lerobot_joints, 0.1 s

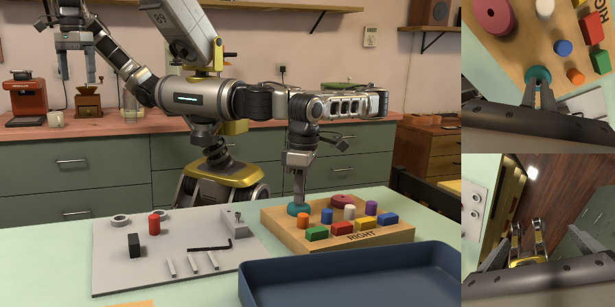R joints 154 38 -120 97 138 -99 50, 358 -186 323, 0 0 -100, 0 -100 0, 110. L joints 85 113 -80 130 -85 92 120, 235 438 74, 0 0 -100, 98 22 0, 10. Torso joints 361. Base. Camera 1003 766 408, -80 -54 -27, -56 83 1
{"right_j1.pos": 153.9, "right_j2.pos": 38.2, "right_j3.pos": -120.2, "right_j4.pos": 97.5, "right_j5.pos": 138.1, "right_j6.pos": -99.4, "right_j7.pos": 49.9, "right_grip.pos": 100, "left_j1.pos": 84.6, "left_j2.pos": 112.9, "left_j3.pos": -79.9, "left_j4.pos": 129.7, "left_j5.pos": -85.2, "left_j6.pos": 92.4, "left_j7.pos": 119.8, "left_grip.pos": 9, "t1.pos": 361.2, "forward.pos": 0.0, "left.pos": 0.0, "turn_left.pos": 0.0}

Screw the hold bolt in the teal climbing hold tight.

{"right_j1.pos": 154.0, "right_j2.pos": 38.1, "right_j3.pos": -120.2, "right_j4.pos": 97.3, "right_j5.pos": 138.2, "right_j6.pos": -99.6, "right_j7.pos": 49.8, "right_grip.pos": 100, "left_j1.pos": 85.7, "left_j2.pos": 112.8, "left_j3.pos": -80.4, "left_j4.pos": 129.6, "left_j5.pos": -85.1, "left_j6.pos": 93.0, "left_j7.pos": 92.7, "left_grip.pos": 0, "t1.pos": 360.1, "forward.pos": 0.0, "left.pos": 0.0, "turn_left.pos": 0.0}
